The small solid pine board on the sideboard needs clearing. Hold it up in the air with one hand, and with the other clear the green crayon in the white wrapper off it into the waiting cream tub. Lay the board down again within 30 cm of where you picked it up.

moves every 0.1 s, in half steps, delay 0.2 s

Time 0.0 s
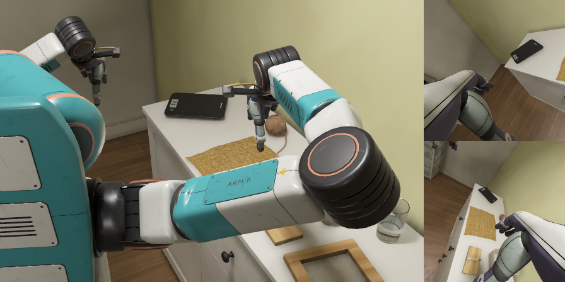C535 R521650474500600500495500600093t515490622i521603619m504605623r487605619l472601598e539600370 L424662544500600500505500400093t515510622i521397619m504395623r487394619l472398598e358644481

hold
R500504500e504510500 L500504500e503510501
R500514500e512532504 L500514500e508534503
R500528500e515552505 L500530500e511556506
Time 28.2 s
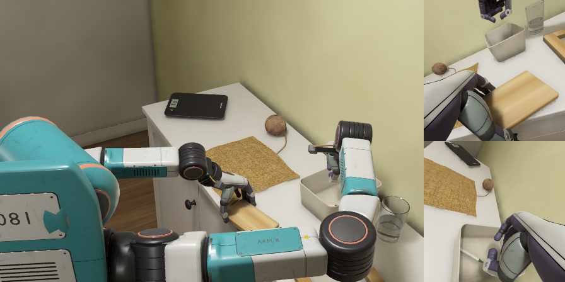C535 R576706510500600500509500600003t517531604i518564605m506536586r491531578l482532569e557669407 L515735504516597484422502437078t515500623i521407622m504407624r488408620l473415606e407684483

R500476489 L500510500t503456492i499531500m500511500e502514499
R500492496l500500501 Lt503454490i499532499r500506501e500504500
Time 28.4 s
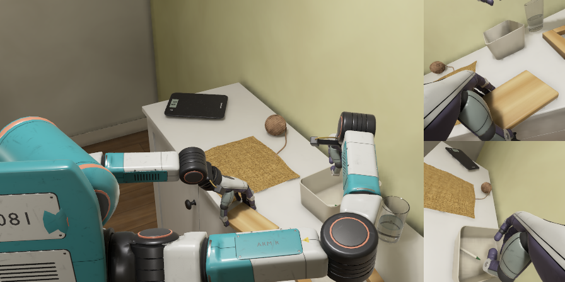C535 R575700507500600500509500600003t517531604i518564605m506536587r491532578l482532570e556668405 L515737504516597484422502437078t515500623i521406622m504407624r487408620l473415606e407688483

hold
Lt503455491
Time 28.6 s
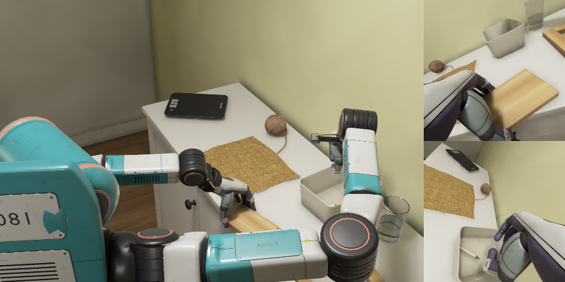C535 R576700507500600500509500600003t517531604i518564605m506536587r491532578l482533570e556668405 L515738504516597484422502437078t515500623i521406622m504407624r487408620l473415606e407688483

Lt502457492r501505500
Lt501459493i500531500r501504500
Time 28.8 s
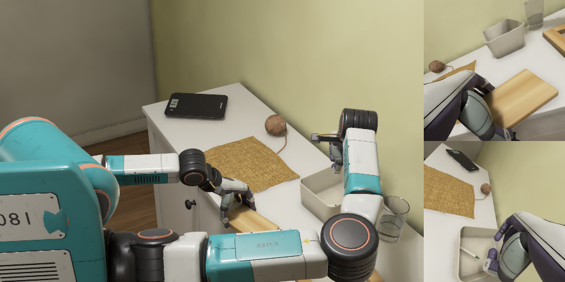C535 R576699507500600500509500600003t517531604i518564605m506536587r491532578l482532570e556668405 L515738504516597484422502437078t516499623i520406621m504407624r487408620l473415606e407688483

Lt500463494i500528500m500509499
L498502501t500467496i500526501m500508500
Lt499469496i500525501m500507500
Lt499472497i500524501m500506500r500503500
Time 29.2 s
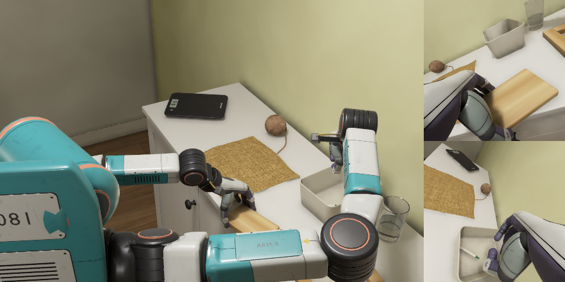C535 R576700507500600500509500600003t517531604i518564605m506536587r491532578l482532570e556668405 L515738504516597484422502437078t516499623i521406621m504407624r488408620l473415606e407688483

Lt499473497i500523501
Lt499468496i500526501m500508500r500504500
L500500500501500502500t499483500i500513502m500504500r500502500
Lt500499500i500499500m499500500r500500501
Lt500501500m500499500r500499500l500499500
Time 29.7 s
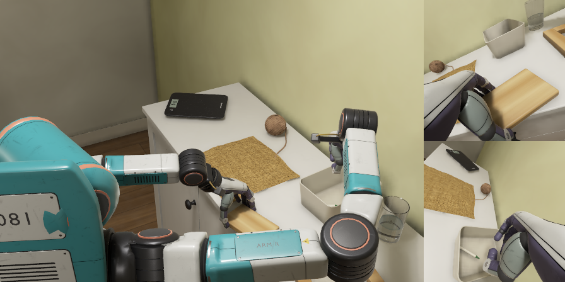C535 R576700507500600500509500600003t517531604i518564605m506536587r491532578l482532570e556668405 L515738504516597484422502437078t516500623i521406621m504407624r487408620l473415606e407688483

Li500499500r500499500
Lm500498500r500499500l500498499
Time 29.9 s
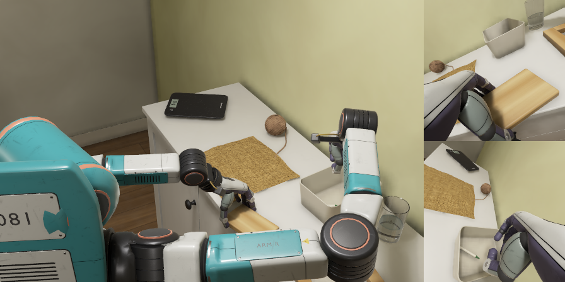C535 R576700507500600500509500600003t517531604i518564605m506536587r491532578l482532570e556668405 L515738504515598484422502437081t516501623i521405621m504406624r487407620l473415606e407688482

Lt500501500i500499500r500498500
Lt500504500i500496499m500494500r500495500l500495498
Lt500506500i500493498m500489500r500493500l500492497
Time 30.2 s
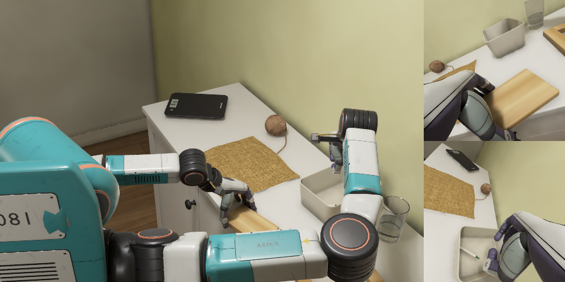C535 R576700507500600500509500600003t517531604i518564605m506536587r491532578l482532570e556668405 L515738504515598484422502437083t516503622i521403621m504405623r487406620l473414605e407688483

Lt499507499i500492497m500487499r500490500l499488495
L499500498i500495498m500489498l499490495
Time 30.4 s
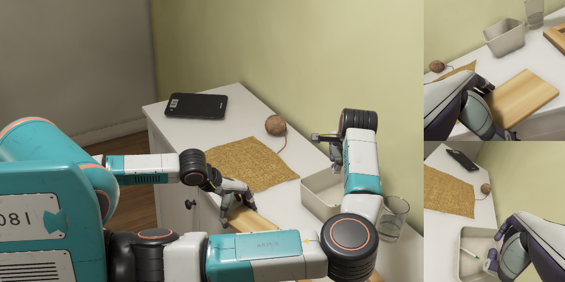C535 R576700507500600500509500600003t517531604i518564605m506536587r491532578l482532570e556668405 L515738504515598484422502437091t516506622i521400620m504400624r487402620l473410604e407688483

L499488498t499502500i500499500m500498500l499492496
L498466501m500502500
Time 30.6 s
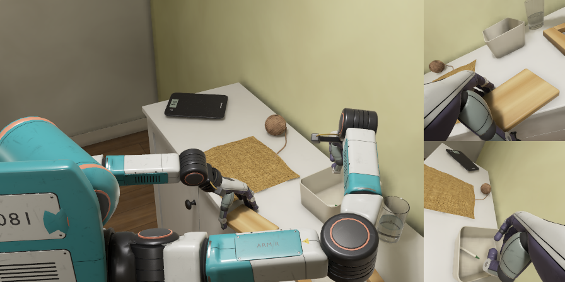C535 R576700507500600500509500600003t517531604i518564605m506536587r491532578l482532570e556668405 L515738504515598484422502437093t515510622i521395619m504392623r487396620l472402601e407688483

L494440507
L484418515t500499500m500502500r500499499
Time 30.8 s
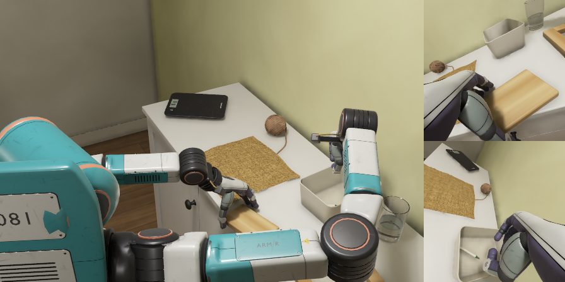C535 R576700507500600500509500600003t517531604i518564605m506536587r491532578l482532570e556668405 L515735504515598484422502437093t515510622i521396619m504393623r487395620l471399599e407687483

L481406518r500500499e481446507
L484400515m500501500e489426504
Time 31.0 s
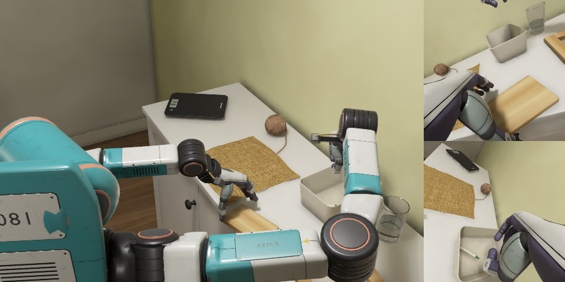C535 R576700507500600500509500600003t517531604i518564605m506536587r491532578l482532570e556668405 L514726506515598484422502437093t515510622i521396619m504394623r487395620l471399598e406682484

L490412508e493432499
L494434507e499454496
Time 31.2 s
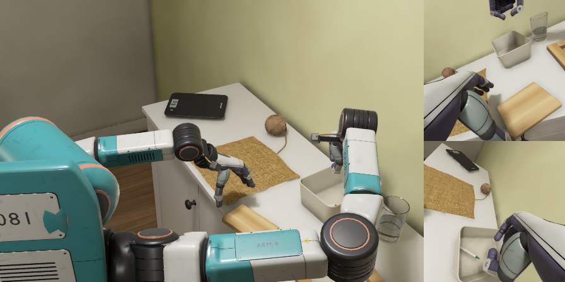C535 R575700507500600500509500600003t517531604i518564605m506536587r491532578l482532570e556668405 L512715508515598484422502437093t515509622i521396619m504395623r487395619l471398598e404674484

L495458504e497472497
Le497486499
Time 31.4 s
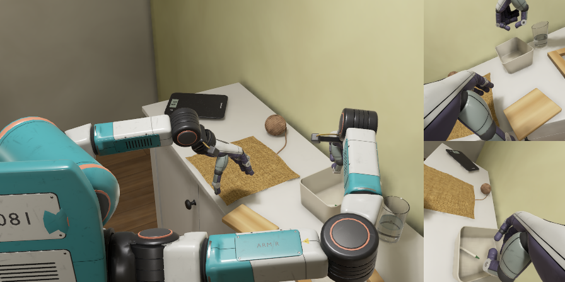C535 R576699507500600500509500600003t517531604i518564605m506536587r491532578l482532570e556668405 L511708508515598484422502437093t515509622i521396619m504395623r487395619l471398598e404669484

Lr500500501
L500500500
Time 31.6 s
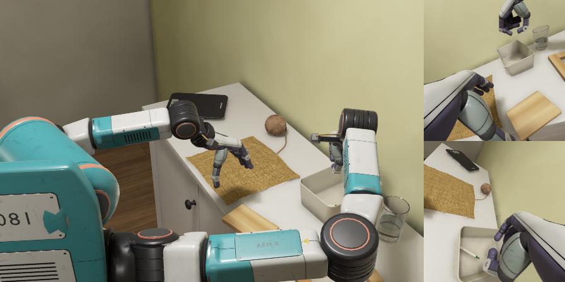C535 R576700507500600500509500600003t517531604i518564605m506536587r491532578l482532570e556668405 L511705509515598484422502437093t515509622i521396619m504395623r487395619l471398598e404667484

hold
hold
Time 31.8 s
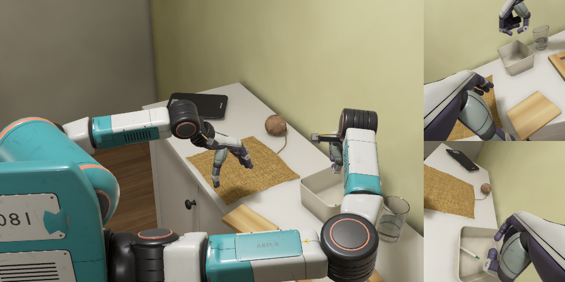C535 R576700507500600500509500600003t517531604i518564605m506536587r491532578l482532570e556668405 L511706509515598484422502437093t515509622i521396619m504395623r487395620l471398598e404667484

hold
Lr500499499
hold
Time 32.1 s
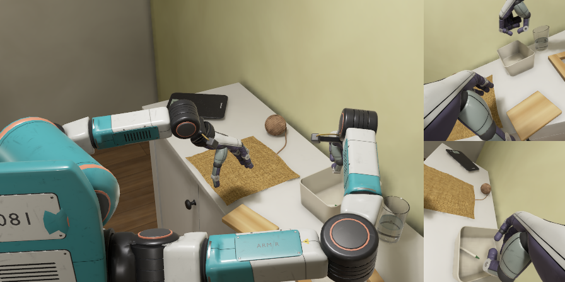C535 R576700507500600500509500600003t517531604i518564605m506536587r491532578l482532570e556668405 L511706509515598484422502437093t515509622i521396619m504395623r487395620l471398598e404667484

Lr500500499
hold
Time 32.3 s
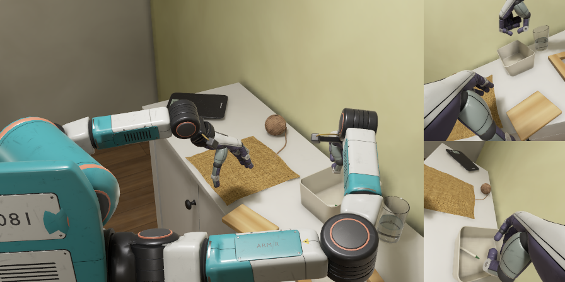C535 R576700507500600500509500600003t517531604i518564605m506536587r491532578l482532570e556668405 L511706509515598484422502437093t515509622i521396619m504395623r487394619l471398598e404667484

Lr500501500
hold
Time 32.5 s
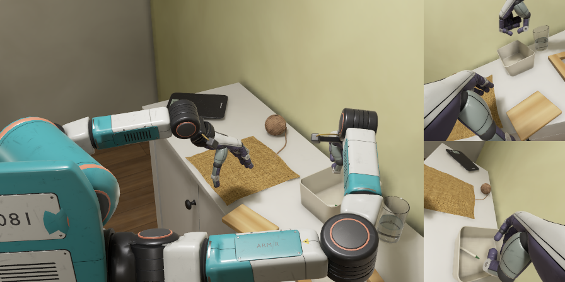C535 R576700507500600500509500600003t517531604i518564605m506536587r491532578l482532570e556668405 L511706509515598484422502437093t515509622i521396619m504395623r487395619l471398598e404667484

hold
hold
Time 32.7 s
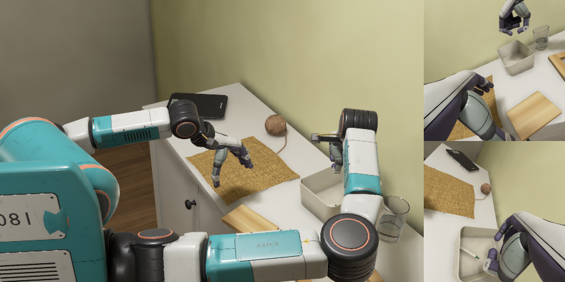C535 R576700507500600500509500600003t517531604i518564605m506536587r491532578l482532570e556668405 L511706509515598484422502437093t515509622i521396619m504395623r487395619l471398598e404667484

hold
hold
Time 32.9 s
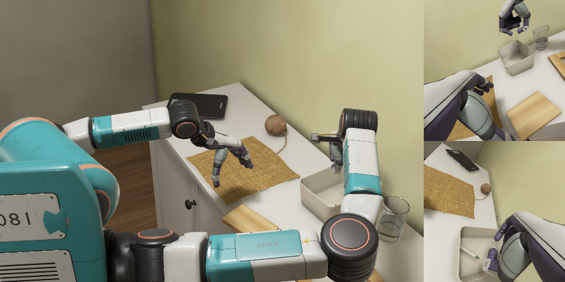C535 R576700507500600500509500600003t517531604i518564605m506536587r491532578l482532570e556668405 L511706509515598484422502437093t515509622i521396619m504395623r487395619l471398598e404667484

hold
hold
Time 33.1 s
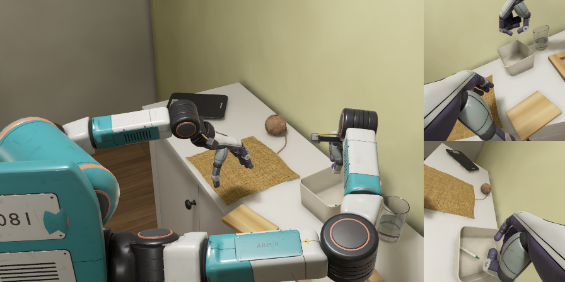C535 R576700507500600500509500600003t517531604i518564605m506536587r491532578l482532570e556668405 L511706509515598484422502437093t515509622i521396619m504395623r487395619l471398598e404667484

done
